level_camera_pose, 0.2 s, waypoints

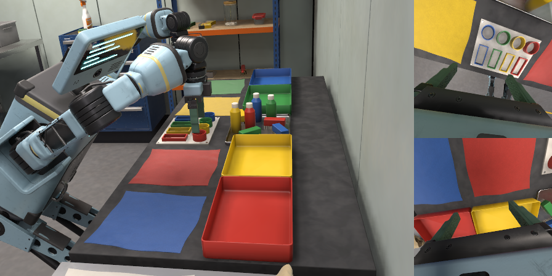R -60 426 1123, 0 100 0, 11 0 99, 110. L -126 414 1612, 0 100 0, -11 0 -99, 110. Base. Camera 618, -3 39 92, 100 8 0
R485606531500600500511500599110 L468604653500600500489500401110 B500500500

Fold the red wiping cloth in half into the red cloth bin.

R484607531500600500515500599065
